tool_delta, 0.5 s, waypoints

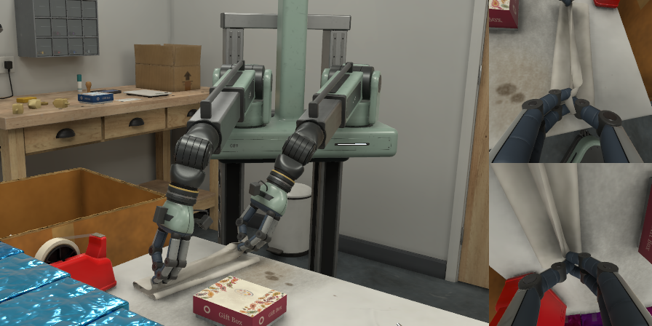R -153 472 1038, -24 95 -20, 63 0 -77, 0, tips 0 -3 144, 12 1 145, -12 4 146. L 8 473 1208, -49 83 -28, -68 -15 72, 0, tips 0 3 144, 12 -4 147, -12 -2 146. Camera 1259, 0 23 97, 100 -2 0

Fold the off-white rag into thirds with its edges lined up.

R500504501495502501531t500478501i500522501m500520500 L501493500505497503533t500522501i500480500m500478500
